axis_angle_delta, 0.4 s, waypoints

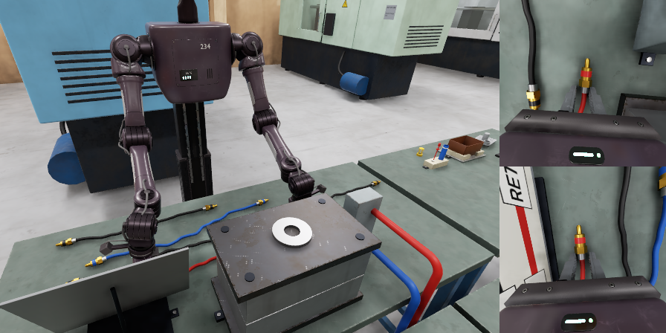R 568 -316 876, 0 -17 -98, -100 -2 0, 24. L 558 249 876, -1 18 -98, 100 2 -1, 24. Base. Camera 1180 -243 1586, -79 35 -51, 40 92 1

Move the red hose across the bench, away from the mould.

right position: 0.0 0.0 -0.2; rotation: 0.09 -0.99 0.09 0.1; gripper: 0.0
left position: 0.0 0.0 -0.2; rotation: -0.83 -0.56 0.06 0.5; gripper: 0.0
base: 0.0 0.0 0.0
